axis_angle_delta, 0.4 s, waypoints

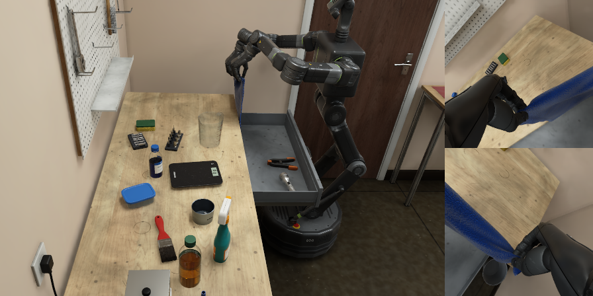R 482 -186 323, -29 0 -96, 96 6 -29, 1, tips 13 37 125, 17 53 125, 3 53 124, -13 47 122, -28 49 109. L 489 66 420, -13 1 -99, -99 6 13, 0, tips 16 -31 125, 21 -47 124, 5 -45 124, -12 -47 121, -28 -48 109. Base. Camera 723 1909 1242, -8 -82 -56, -100 6 5

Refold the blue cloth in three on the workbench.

right position: 8.7 -0.2 -2.1; rotation: -0.05 -1.00 0.02 6.8; gripper: 0.0; thumb: 0.6 3.1 -1.4; index: 0.2 -1.6 -0.7; middle: 0.1 -0.7 -0.4; ring: 0.0 0.0 -0.1; little: 0.0 0.1 0.0
left position: 14.3 -0.8 -3.4; rotation: -0.01 -1.00 0.00 12.5; thumb: 0.3 -3.1 -1.3; index: -0.2 1.5 -0.7; middle: 0.0 0.7 -0.4; little: 0.0 0.0 0.0
base: 0.0 0.0 0.0
